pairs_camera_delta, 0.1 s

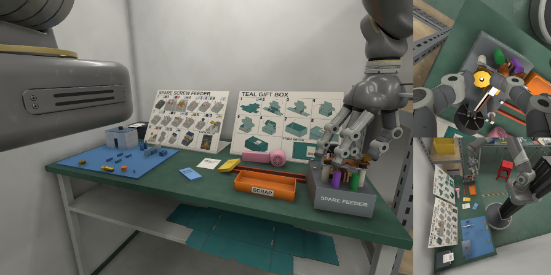R 376 34 504, 2 96 27, -99 5 -12, 19, tips 0 -23 176, 30 95 176, 0 19 178, -30 94 176. Base. Camera 1130, -1 -96 -27

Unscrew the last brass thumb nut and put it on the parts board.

position x=+0 y=-1 z=+0 rotation rx=+0.0 ry=+1.2 rz=+0.3 grip=-14 thumb thumb_x=+0 thumb_y=+1 thumb_z=-1 index index_x=+0 index_y=+0 index_z=+0 middle middle_x=+0 middle_y=-2 middle_z=-1 ring ring_x=+0 ring_y=+1 ring_z=+0 | base forward=+0 left=+0 turn_left=+0.0
